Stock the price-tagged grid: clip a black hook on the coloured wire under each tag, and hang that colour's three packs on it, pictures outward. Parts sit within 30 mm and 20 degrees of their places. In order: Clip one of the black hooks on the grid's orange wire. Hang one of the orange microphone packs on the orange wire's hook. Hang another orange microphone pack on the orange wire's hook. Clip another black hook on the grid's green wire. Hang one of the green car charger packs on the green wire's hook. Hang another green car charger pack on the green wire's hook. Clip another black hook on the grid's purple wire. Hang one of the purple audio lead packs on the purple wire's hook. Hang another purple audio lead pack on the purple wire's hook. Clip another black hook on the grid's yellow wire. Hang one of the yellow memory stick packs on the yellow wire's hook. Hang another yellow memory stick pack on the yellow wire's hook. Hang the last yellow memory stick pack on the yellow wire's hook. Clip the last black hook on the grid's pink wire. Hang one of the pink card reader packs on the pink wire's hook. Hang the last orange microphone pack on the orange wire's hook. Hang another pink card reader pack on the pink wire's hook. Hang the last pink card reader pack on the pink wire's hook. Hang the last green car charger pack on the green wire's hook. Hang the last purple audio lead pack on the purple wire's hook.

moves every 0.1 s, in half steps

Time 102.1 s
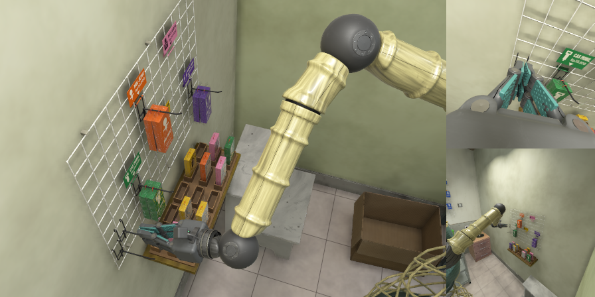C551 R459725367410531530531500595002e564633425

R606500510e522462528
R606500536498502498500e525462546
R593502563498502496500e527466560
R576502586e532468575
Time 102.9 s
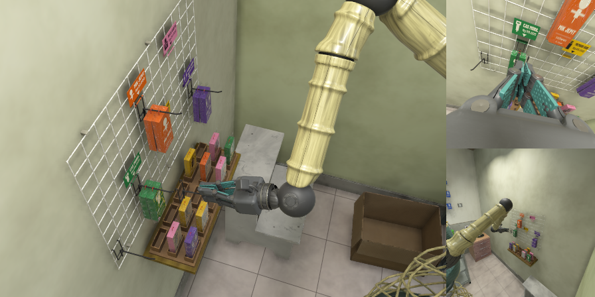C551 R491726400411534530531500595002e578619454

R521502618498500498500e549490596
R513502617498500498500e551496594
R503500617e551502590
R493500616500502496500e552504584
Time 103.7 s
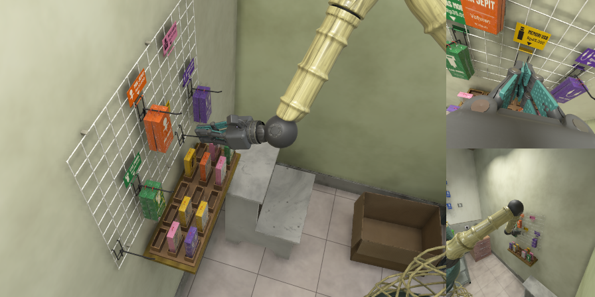C551 R485727447412538529532500595002e598620488

R455498533
R469498514500500500500e498510506
R486498503
R496498502
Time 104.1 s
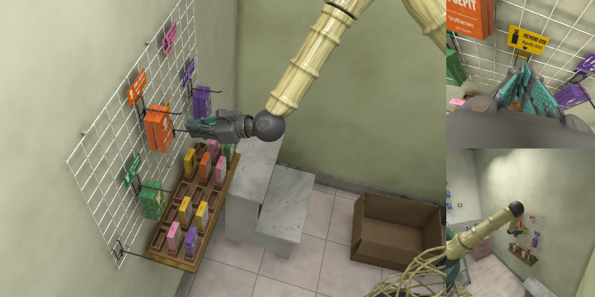C551 R479727451412538529532500595002e597622489

hold
hold
hold
R492500499
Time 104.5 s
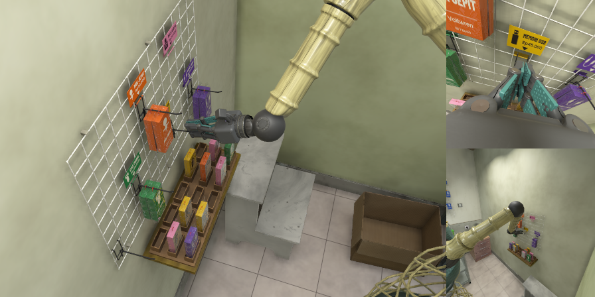C551 R479727451412538529532500595002e597622489

R484500503
R482500503500500502500
R484500501
R492508499
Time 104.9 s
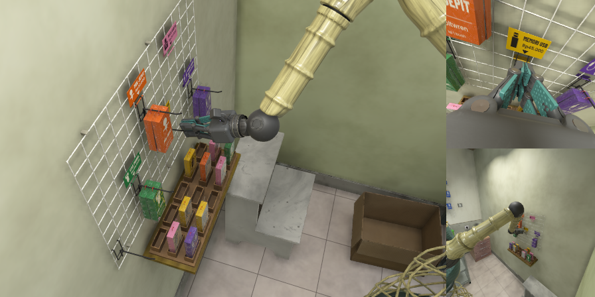C551 R475727452412537529532500595002e596623488

R500514498
R502516498502500504500
R504516498502500504500
R504512498502500504500
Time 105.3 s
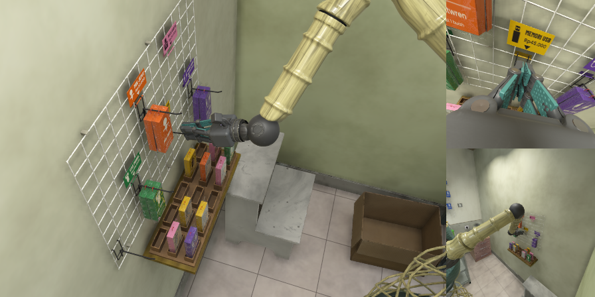C551 R476731452411535530532500595002e594626488

R504508498500500504500
R504506496500500504500
R506504496502500504500
R508502497
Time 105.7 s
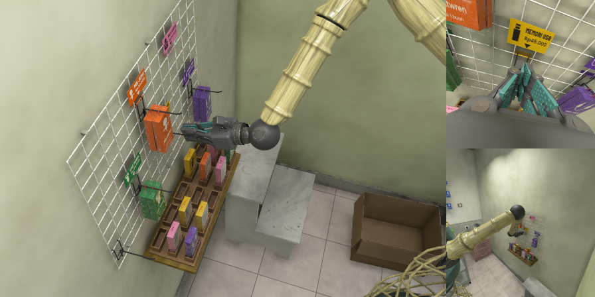C551 R476732451410531530532500595002e592629489

hold
hold
R502498498500500500500
hold
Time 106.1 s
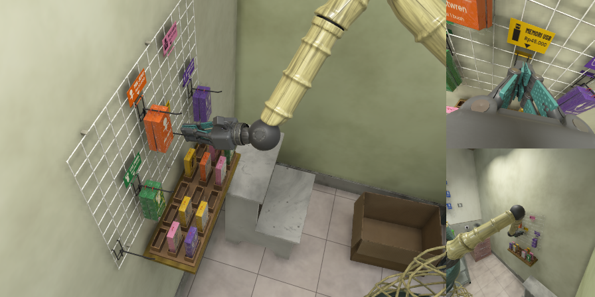C551 R476732452410531530532500595002e592629489

hold
hold
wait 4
R500500498500500500514
hold
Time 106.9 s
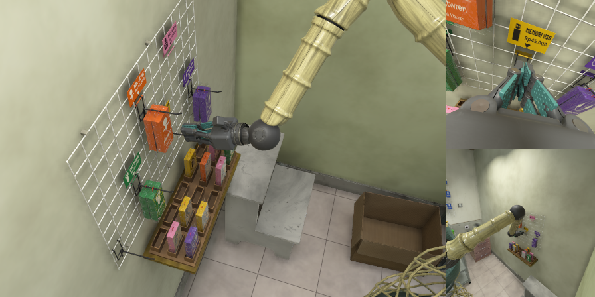C551 R476732451410531530532501595009e592629489

hold
R500498500
R504498498500500500518
R521494494500500498500
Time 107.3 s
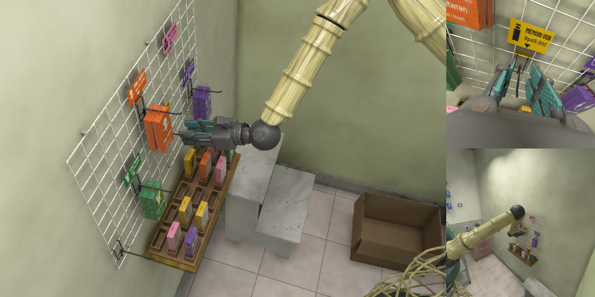C551 R476732451410531530532500595038e592629489

R539490487498502498500
R558488482490508501500
R569496483482516503500e520502524
R571520495470526502500
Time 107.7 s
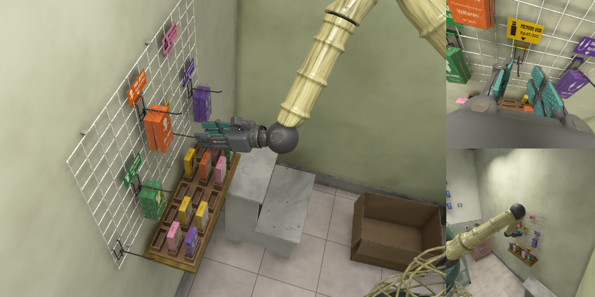C551 R490731448412534534540511591038e596626492

R559544515458534503500
R535570537446540500500
R512586553440544495500
R491586560442542492500e512574553
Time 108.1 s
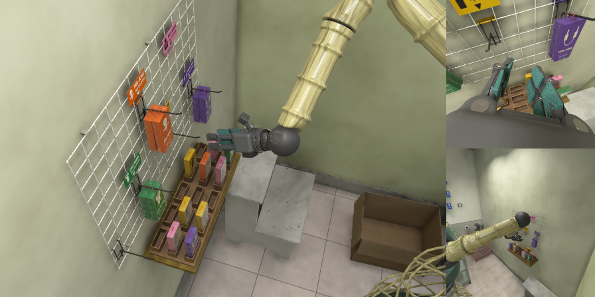C551 R496744455423548542562539568038e598639502

R480578557445538488500
R474568550449534486500
R471558542453532484500
R467550536457528481500
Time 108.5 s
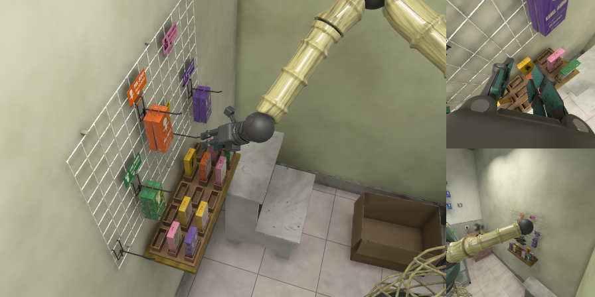C551 R491760467441571538581551530038e600651509

R465546531458528479500
R468538528462528477500e488532501
R468536526464526477500
R466534521466526475500
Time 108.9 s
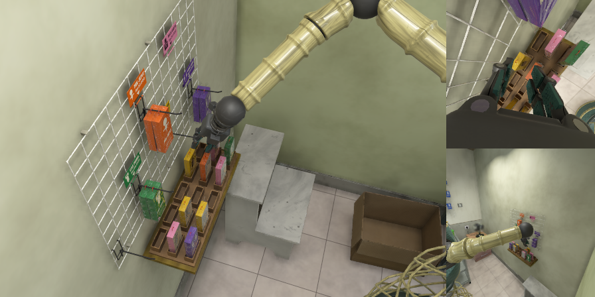C551 R482771474465591522592538493038e597658509

R467530517468526475500
R465526513470526476500
R469524512476522478500
R475518506485512487500
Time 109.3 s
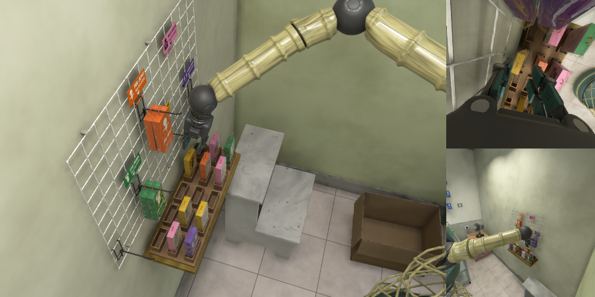C551 R475777477484599506594517470038e589668504

R484510505494506496500
R494502502498502500500
hold
hold
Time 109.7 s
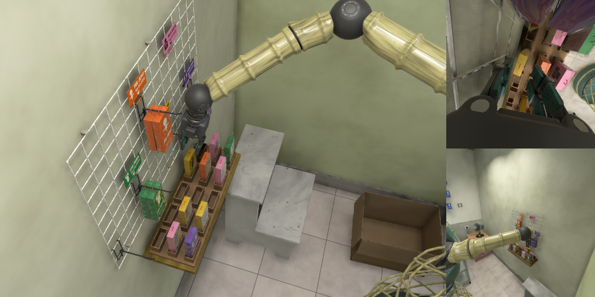C551 R474778478485599505594515469038e587671503

hold
R502526496500500496494
R504548496501500492500
R502546496500500494500
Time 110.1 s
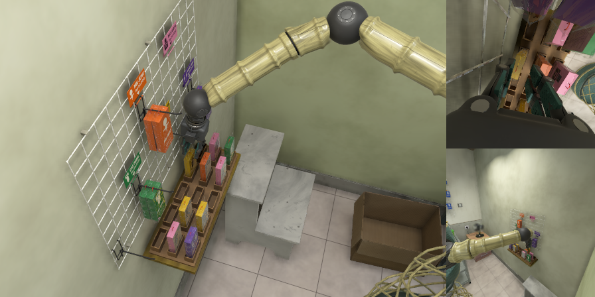C551 R474784478489599505594512469032e585674501

R500526498498500496468
R502508498
hold
hold
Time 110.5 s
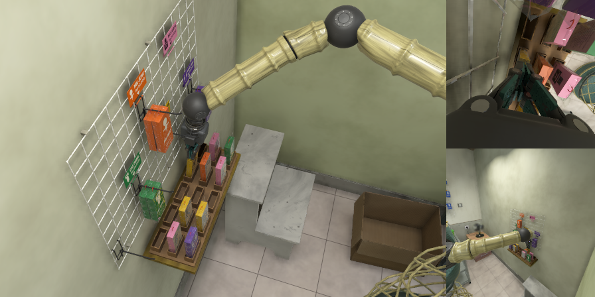C551 R474787477490599504594511469000e584676500

R500498498
R502488498
R502472498
R504452498
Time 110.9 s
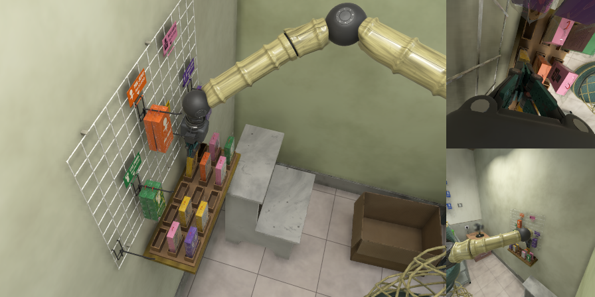C551 R474783477490599504594511469000e585675501

R504434496
R506412496
R508392497
R510382497
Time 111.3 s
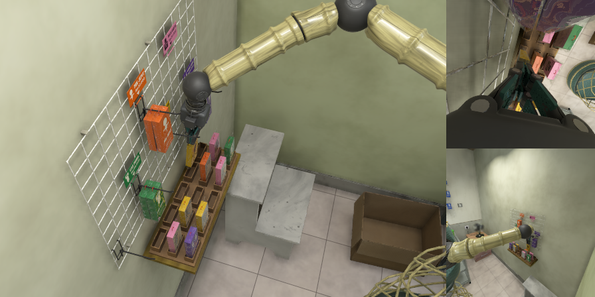C551 R476762477489599504594511469000e590665504

R512386495
R519408489498500496500
R530430476494498494500
R546440453489498491500
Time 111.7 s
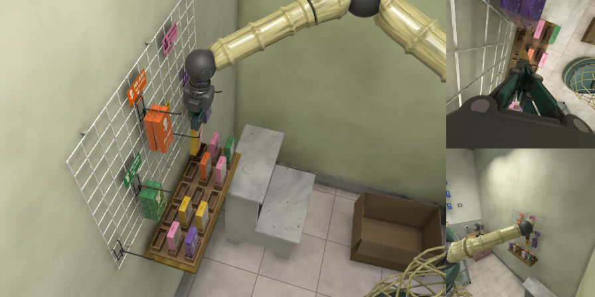C551 R481743473492600501595508469000e595655507

R560442428485500487500
R559444410483500485500
R552452402483500485500
R535464412485500487500
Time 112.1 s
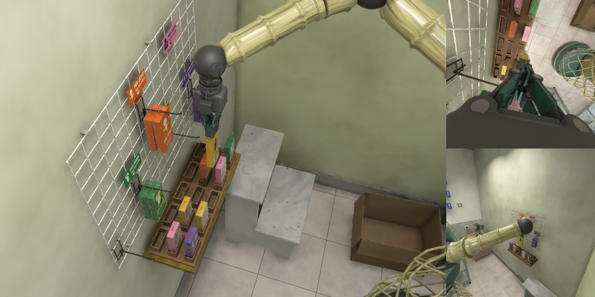C551 R492733456501600491595496469000e599650508

R519478431489500489500
R497490460491500491500
R479496486494500494500
R474500498496500494500
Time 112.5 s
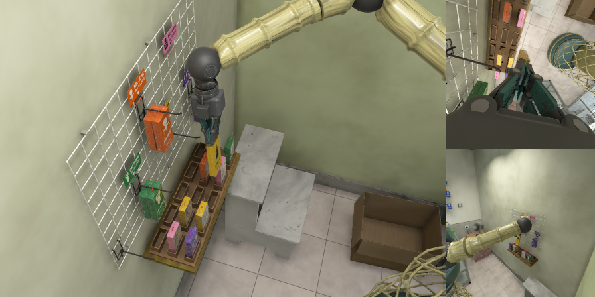C551 R492730447507598484594488469000e595650505

R478500502498500496500
R488498501
hold
hold
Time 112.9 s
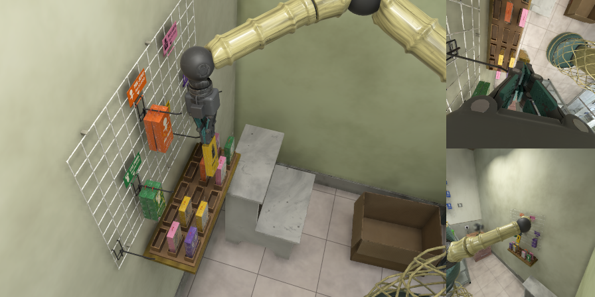C551 R489730448509598483594486470000e593651502

hold
hold
hold
R490498501
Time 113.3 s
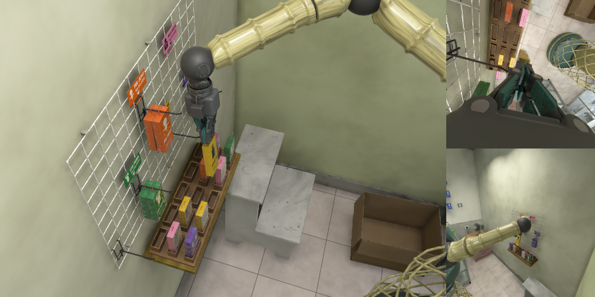C551 R489730448509598483594486470000e593651502

R480498504498502500500
R478500504
R479500506
R481498507
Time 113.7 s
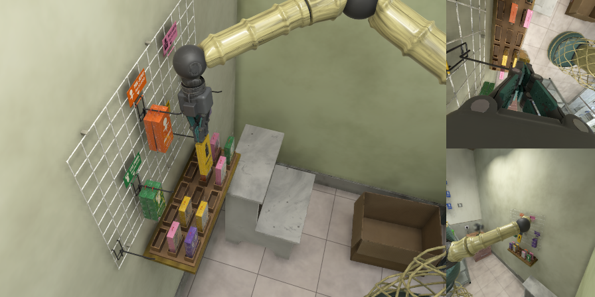C551 R484730449509598482594485469000e590652500

R484500505
R482506503502500504500
R480512504503500508500
R475510508505500510500
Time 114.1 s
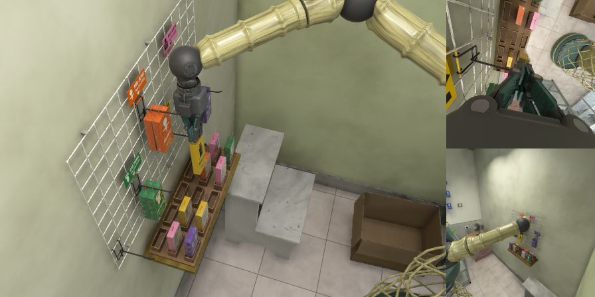C551 R480731450507598483594488469000e588653498

R467506509505500514500
R463504511505500514500
R463504511505500514500
R469502508505500514500
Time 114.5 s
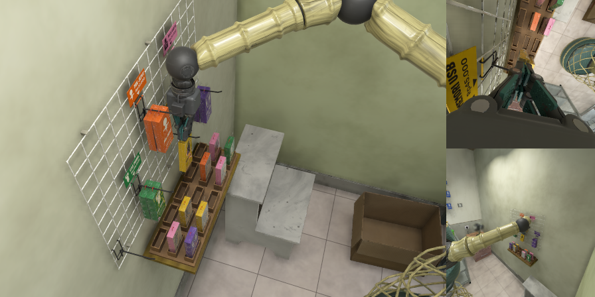C551 R471733453495599487595500469000e586654497

R477500506503500510500
R488498503502500506500
hold
hold
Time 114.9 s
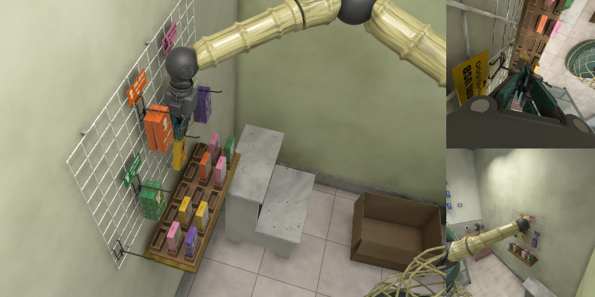C551 R469733454492599489595504469000e586654497

R500500498500500500510
R500500498500500500508
hold
hold
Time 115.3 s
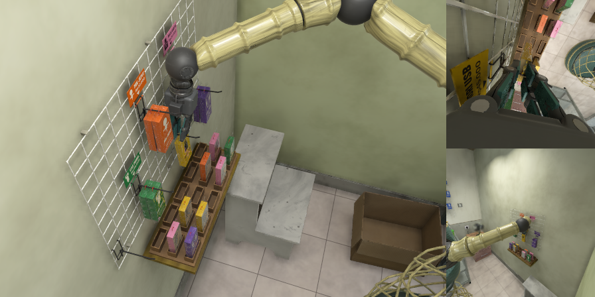C551 R469733454492599488595504469014e586654497

R502496498
R502490498
R502484498
R502476498
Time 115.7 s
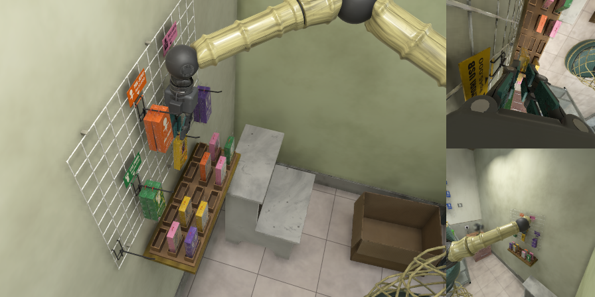C551 R469731454492599488595504469014e586653497

R506472496
R529478488
R554482478
R573476462502500498500
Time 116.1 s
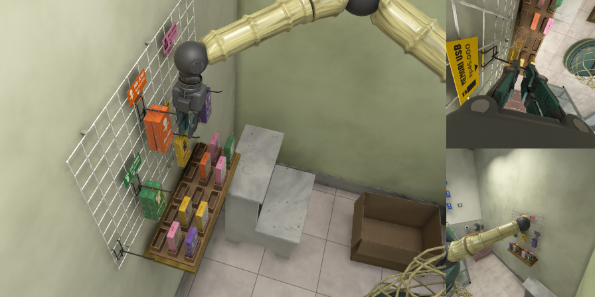C551 R477726451491599489595505469014e591650500

R577474444504500496500
R558502426504500494500
R533540416504500494524
R508580420505500492500
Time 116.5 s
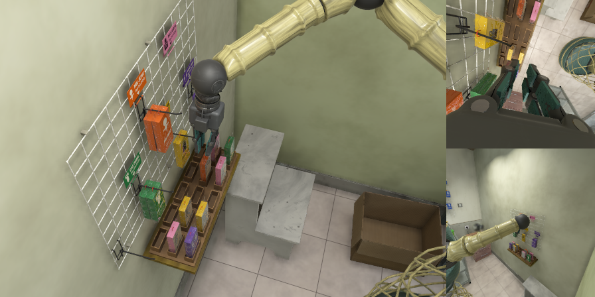C551 R488730435494600493595503469028e593645500

R495602435504500494500
R490614451506500494500
R491618463506500496500
R492620473504500496500
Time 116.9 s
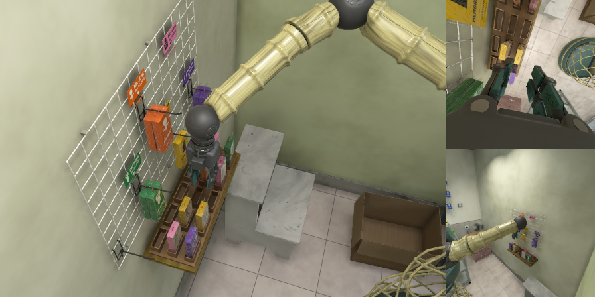C551 R486755425499600497595500469038e581653489

R493618483504500496500
R494604494504500498500
R496582498502500498500
R494548500502500500500
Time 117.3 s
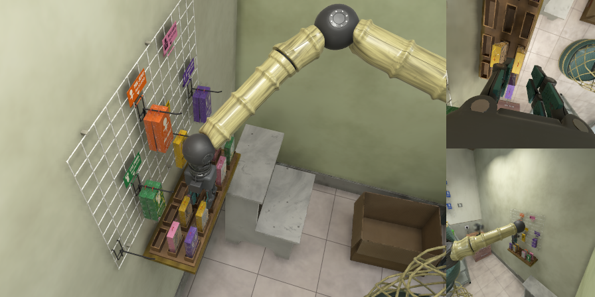C551 R485776423502600500595498469038e574664483

R490522501
hold
R498500500
hold
hold
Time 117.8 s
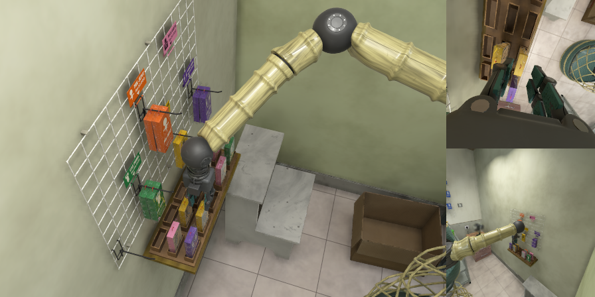C551 R483778424501600500595499469038e572666482

R500526500500500500488
R500548500
R500546500
R500526500500500500474
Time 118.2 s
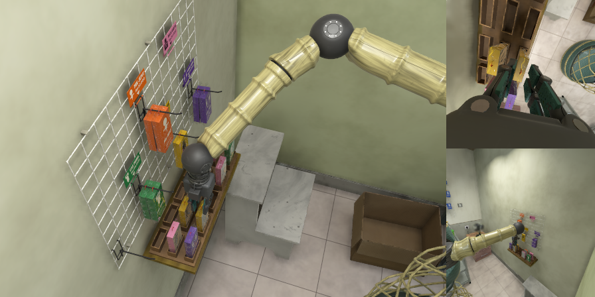C551 R483785424501600500595499469026e571670481

R502510498
hold
hold
R500498500
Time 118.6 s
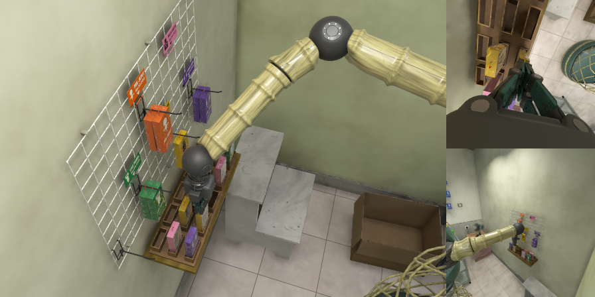C551 R483787424501600500595499469001e571671481

R500484500
R502466498
R502452498500502500500
R502446500500506500500
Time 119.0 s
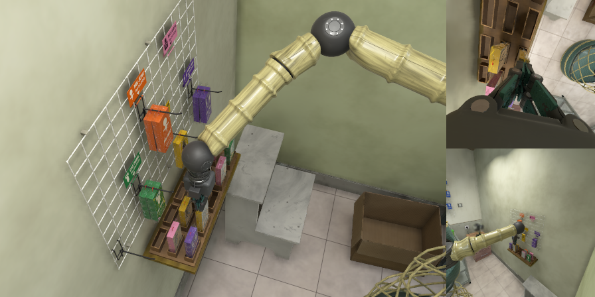C551 R483781424501600500595499468001e572668482

R504450504500528504500
R508458507502554506500
R511456509499570508500
R515456511499576508500
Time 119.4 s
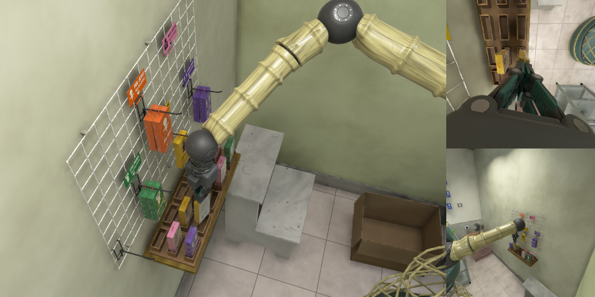C551 R485770425496600501577503437001e576659484

R519456516497578508500
R519458516496578506500e525446510
R521460518494578504500
R519458518494578504500
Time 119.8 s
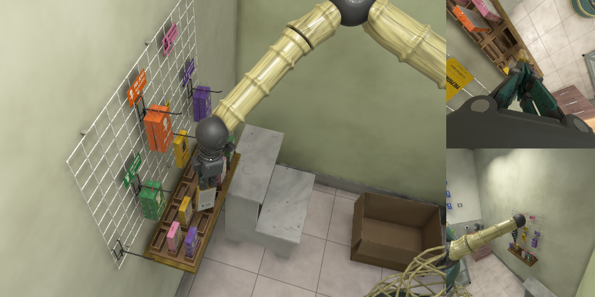C551 R488762428492600502535504406001e581647487

R519458519494578502500
R519458519494578500500
R519460519492578497500
R519460519492578497500
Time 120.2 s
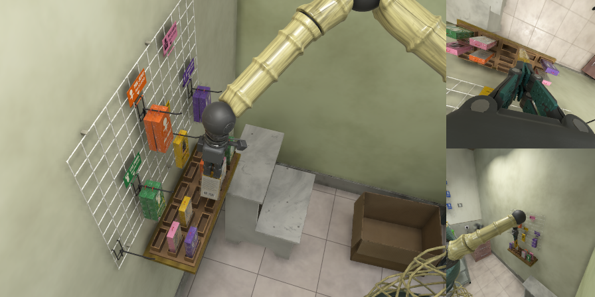C551 R493752433492600501468499405001e587638489

R516460521494580496500
R514458521495580492500
R512458521495578490500
R508458521495578490500
